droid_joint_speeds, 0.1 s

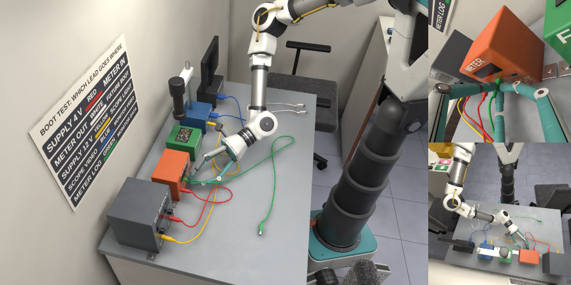R joints 51 38 -116 89 -55 -50 -53, 591 -29 837, 86 39 -32, -26 -20 -94, 0, tips 0 -11 196, 2 2 200, -3 2 200. Torso joints 470. Base. Camera 624 592 1635, -12 -69 -71, -99 16 0

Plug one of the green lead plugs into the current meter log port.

[-0.01, 0.01, 0.00, -0.01, -0.07, -0.01, 0.06, 0.54, 0.000, 0.000, 0.000, 0.000, 0.000, 0.000, 0.000, 0.000, 0.000, 0.000, 0.000, 0.000, 0.00]
